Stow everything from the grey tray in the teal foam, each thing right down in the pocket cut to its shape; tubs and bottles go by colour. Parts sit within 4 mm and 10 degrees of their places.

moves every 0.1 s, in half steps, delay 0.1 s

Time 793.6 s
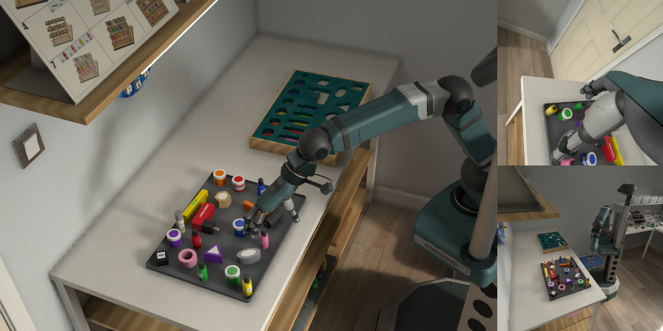C541 R499779510500600500406500465096t515488623i521606624m504606625e607720555

hold
B501500503
B503500511
B506500523
B509500535
R501500497 B512500546
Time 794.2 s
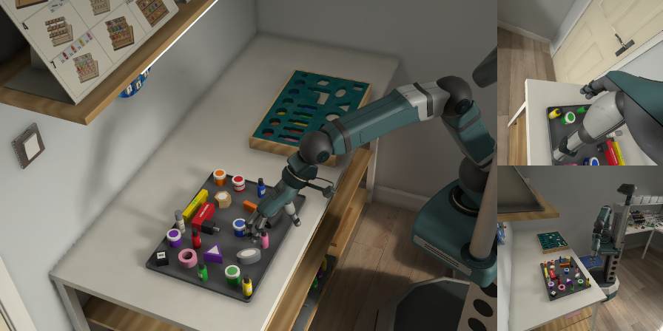C541 R500779503500600500408500460096t515488623i521606624m504606625e606720554

B514501556
B516501564
B518501571
R500500500 B520501575
B521502580
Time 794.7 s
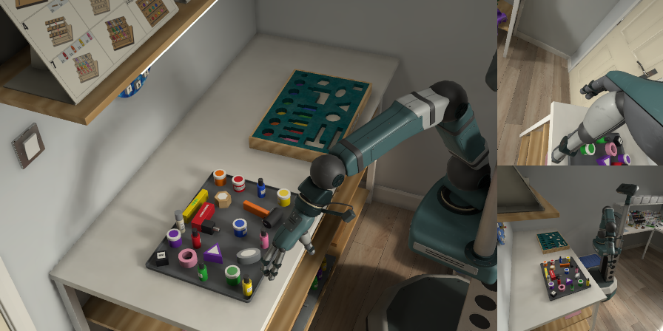C541 R510779475500600500420500440096t515488623i521606624m504606625e601720549

B521502582
R502500499 B522502583
B521502581
B521502579
B519501573
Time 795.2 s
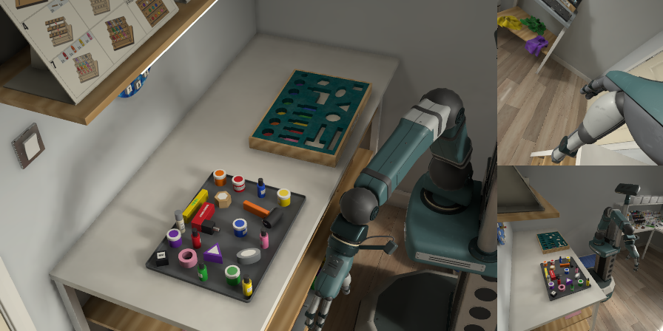C541 R532779444500600500441500419096t515488623i521606624m504606625e598720541

B518501567
B515501560
R500498500 B513501552
B511501541
B508501530
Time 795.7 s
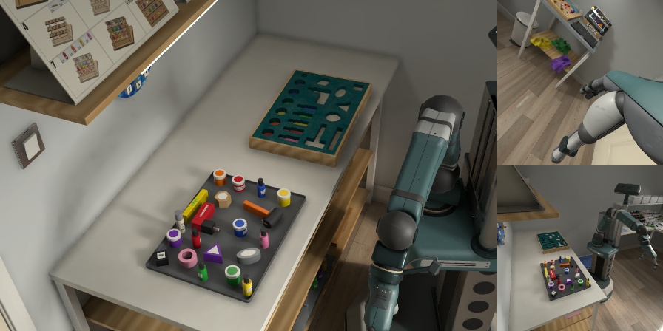C541 R552779427500600500459500409096t515488623i521606624m504606625e597720535

B505500519
R501500502
R499500503
hold
hold
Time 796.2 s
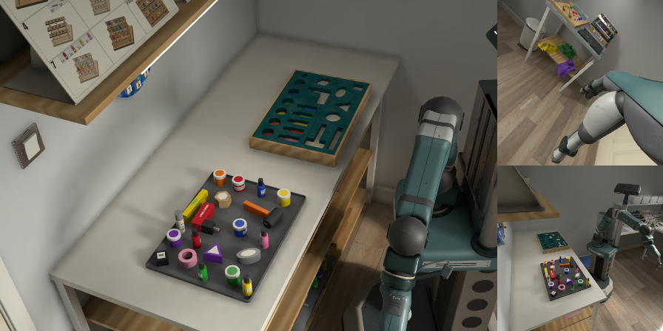C541 R555779425500600500462500407096t515488623i521606624m504606625e596720534

R498498501
R492488507500502500500
R485480518500504500500t500505501i500495501m500494500
R465488538500508500500t500512501i500488501m500488500
R447502558500514500500i500486501m500488500
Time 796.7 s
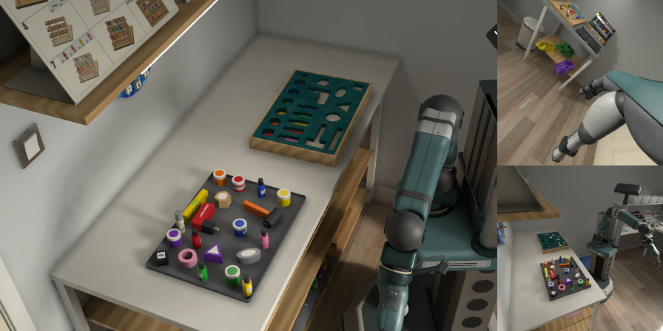C541 R552776428500600500459500409091t515493624i521599626m504600625e596719537

R431518572500518500500t500513500i500489500m500488500
R424526579500520500500t500512500i500489500m500488500
R419530583500520500500t500508500i500496500m500493500
R418530583500522500500t500505500i500497500m500499500
R418528583500522500500t500504500i500496500m500496500
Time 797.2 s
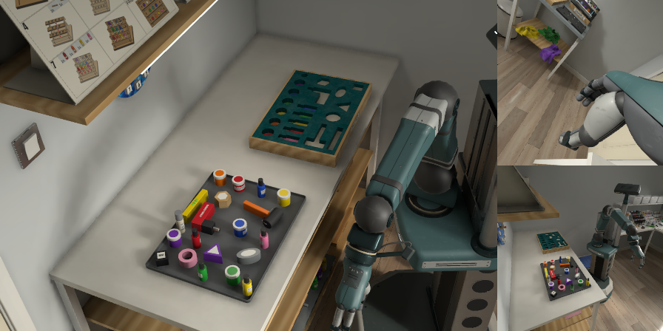C541 R535782446500600500445500416062t515508624i521586626m504586625e595717545

R418530583502522499500t500502500i500499500m500498500
R416530586502522499500t500506500i500496500m500496500
R416530586501522502500t500501500i500499500m500499500
R418530585501522502500t500505500i500496500m500498500
R418530585500522500500t500499500i500499500
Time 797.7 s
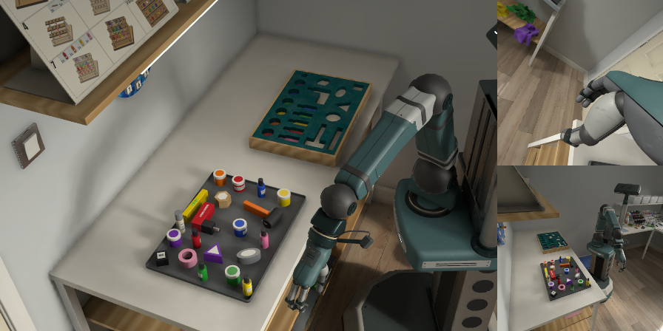C541 R513790468500600500428500430054t515513624i521582626m504583625e592715551

R418532585500522500500
R416530586500522500500i500501500
R416530586500522500500
R418530585500522500500
R418530585501522502500
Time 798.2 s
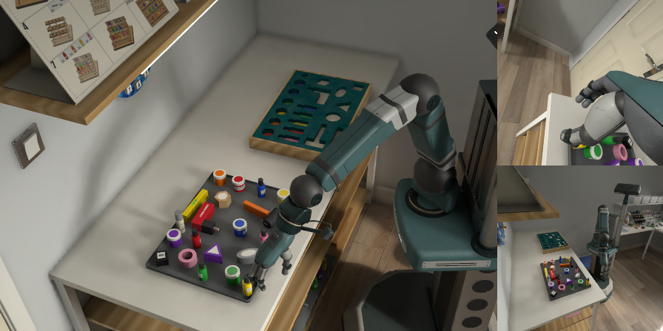C541 R495798487500600500417500445054t515513624i521581626m504582625e587716553

R418530585501522502500
R422534584500520500500
R427538580500518500500
R437548568501516502500
R452556554501512502500
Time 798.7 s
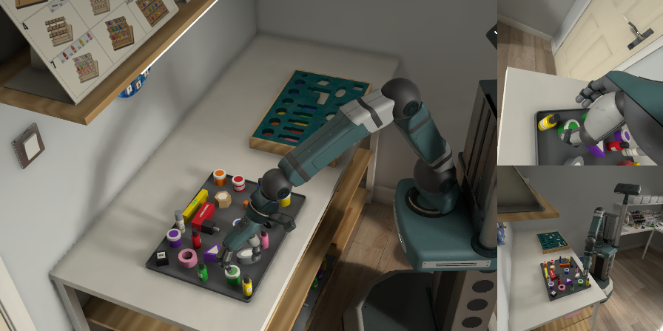C541 R474808508500600500408500462054t515513624i521581626m504582625e574721555

R471554532
R488542515
R498524505
R499508503
hold
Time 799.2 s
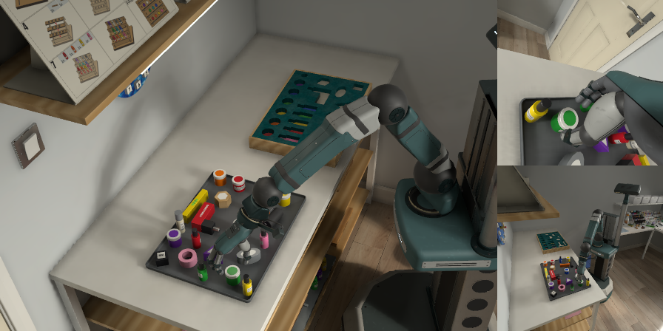C541 R470817513500600500407500464054t515512624i521581626m504582625e569724554

hold
R500514500500502500500
R500528500t500505500i500497500m500498500
R499534498i500495500m500495500
R500532500500500500500t500505500m500495500
R500520500t500504500i500495500m500495500
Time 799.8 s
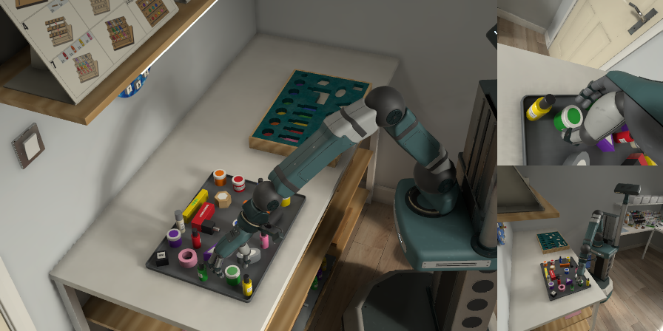C541 R470822512500600500406500465047t515516624i521578626m504579625e567726553

Rt500504500i500494500m500495500
Rt500504500i500494500m500495500
Rt500504500i500494500m500495500
Rt500504500i500497500m500495500
Rt500499500i500499500m500495500
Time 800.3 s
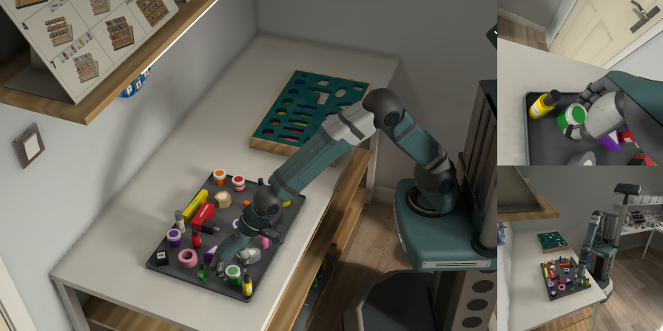C541 R470824513500600500406500465036t515520625i521571626m504571626e566726553

Rt500502499i500497499m500499499
Rt500507499i500494499m500499499
R500496500t501512498i500493498m500499499
R500484500
R501466502i500493498m500497499
